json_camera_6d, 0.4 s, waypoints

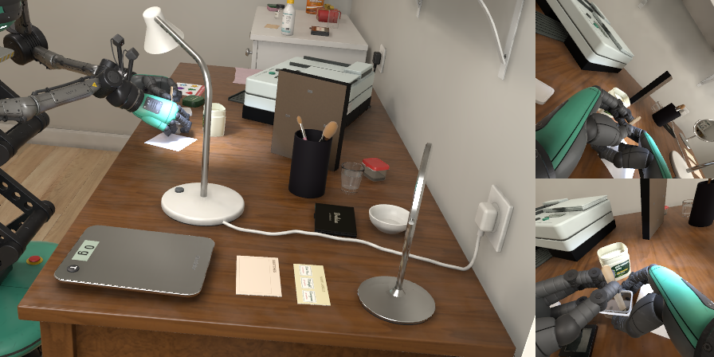R -235 -137 1510, 17 39 91, 95 18 -25, 32, tips 15 21 124, 24 67 125, 7 68 125, -10 43 56, -22 42 51. L -245 -205 1487, 49 49 -72, -85 9 -52, 0, tips 15 -42 124, 24 -54 125, 7 -54 125, -11 -43 56, -22 -42 51. Base. Camera 529, 9 -91 -41
{"right": {"position": [-0.235, -0.137, 1.510], "rotation": [0.266, -0.903, 0.337, 0.950, 0.185, -0.254], "gripper": 0.032, "thumb": [0.015, 0.021, 0.124], "index": [0.024, 0.067, 0.125], "middle": [0.007, 0.068, 0.125], "ring": [-0.010, 0.043, 0.056], "little": [-0.022, 0.042, 0.051]}, "left": {"position": [-0.245, -0.205, 1.487], "rotation": [0.189, -0.865, -0.464, -0.852, 0.090, -0.516], "gripper": 0.000, "thumb": [0.015, -0.042, 0.124], "index": [0.024, -0.054, 0.125], "middle": [0.007, -0.054, 0.125], "ring": [-0.011, -0.043, 0.056], "little": [-0.022, -0.042, 0.051]}, "base": [0.000, 0.000, 0.000]}

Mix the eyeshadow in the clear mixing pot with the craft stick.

{"right": {"position": [-0.235, -0.136, 1.510], "rotation": [0.266, -0.903, 0.337, 0.950, 0.185, -0.254], "gripper": 0.017, "thumb": [0.016, 0.042, 0.119], "index": [0.023, 0.058, 0.123], "middle": [0.006, 0.059, 0.121], "ring": [-0.010, 0.042, 0.056], "little": [-0.021, 0.042, 0.051]}, "left": {"position": [-0.239, -0.203, 1.485], "rotation": [0.176, -0.872, -0.457, -0.853, 0.097, -0.513], "gripper": 0.000, "thumb": [0.016, -0.058, 0.118], "index": [0.022, -0.048, 0.123], "middle": [0.006, -0.044, 0.119], "ring": [-0.011, -0.043, 0.056], "little": [-0.022, -0.042, 0.051]}, "base": [0.000, 0.000, 0.000]}
